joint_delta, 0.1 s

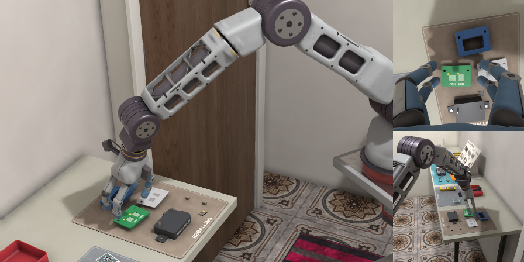R joints 11 46 80 -17 45 153, 982 -185 53, 12 -24 -96, -89 -46 0, 79, tips 18 -48 146, 18 48 147, -18 48 147, -18 -48 147. Torso joints 343. Camera 1392 1053 970, -38 -78 -49, -89 46 -4

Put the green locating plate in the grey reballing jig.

R499503500499498502501t500500500i500500500m500500500r500500500
